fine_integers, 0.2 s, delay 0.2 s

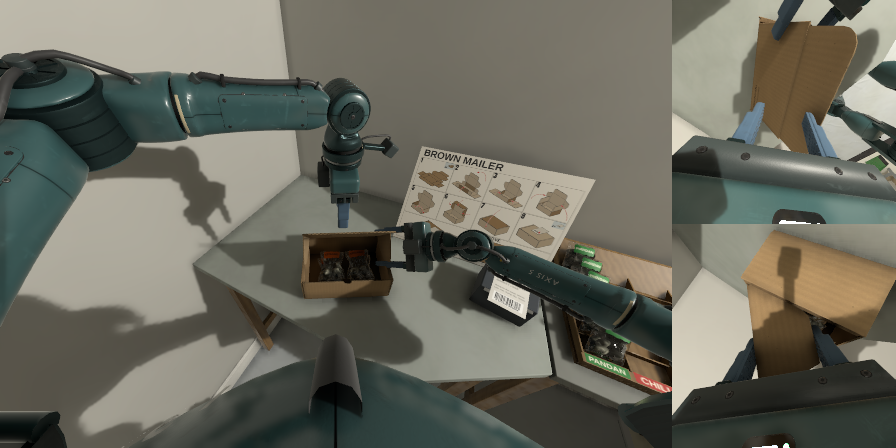R 494 -116 123, 40 78 -48, -75 -2 -66, 70. L 477 -13 257, 8 -1 -100, -100 -4 -8, 54. Base. Head 0 43. Camera 112 0 561, 73 0 -68, 0 -100 0
49374,-11555,12292,-17203,11624,1503,6980,47735,-1322,25676,-22279,21427,-965,5390,0,0,0,-13,7497

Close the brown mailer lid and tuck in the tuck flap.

49394,-11563,12289,-17189,11601,1490,6395,46124,-1486,24430,-22282,21429,-990,5390,-4,-7,-1,-13,7494
